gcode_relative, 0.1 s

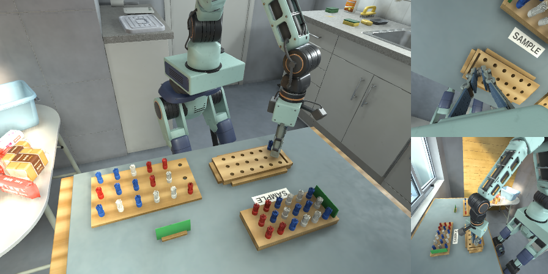R 485 -32 62, 0 0 -100, 50 -86 0, 13. Base. Camera 828 -549 563, -63 46 -63, 56 83 4

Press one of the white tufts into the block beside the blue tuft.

G91 G1 X0.0 Y0.0 Z0.0 A0.0 B0.0 C0.0 S0.0
